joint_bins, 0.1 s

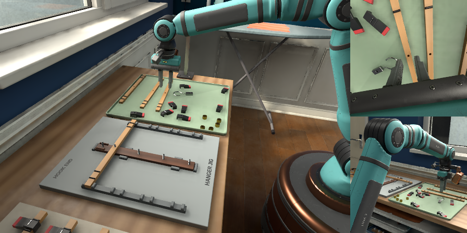R joints 7 22 85 0 73 86, 861 -103 53, 0 0 -100, 100 -6 0, 27. Base. Camera 738 763 467, 7 -83 -55, -99 -12 4

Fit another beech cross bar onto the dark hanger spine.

128 128 128 128 128 128 63 128 128 128
